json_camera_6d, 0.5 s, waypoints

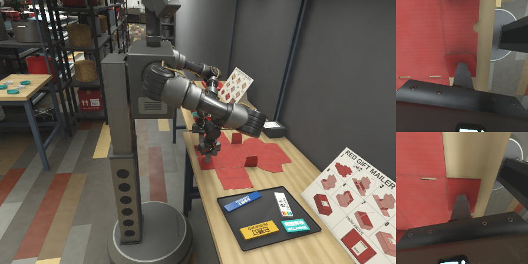R 52 155 1293, -8 79 61, -90 20 -38, 0. L 19 71 1438, -3 94 33, -100 -5 6, 0. Base. Camera 787, 6 -88 -48
{"right": {"position": [0.052, 0.155, 1.293], "rotation": [0.418, 0.586, -0.694, -0.904, 0.199, -0.377], "gripper": 0.000}, "left": {"position": [0.019, 0.071, 1.438], "rotation": [-0.072, 0.328, -0.942, -0.997, -0.052, 0.058], "gripper": 0.000}, "base": [0.000, 0.000, 0.000]}

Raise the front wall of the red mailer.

{"right": {"position": [0.061, 0.156, 1.212], "rotation": [0.366, 0.498, -0.786, -0.929, 0.140, -0.344], "gripper": 0.000}, "left": {"position": [0.039, -0.006, 1.494], "rotation": [-0.024, 0.437, -0.899, -0.998, -0.059, -0.003], "gripper": 0.000}, "base": [0.000, 0.000, 0.000]}
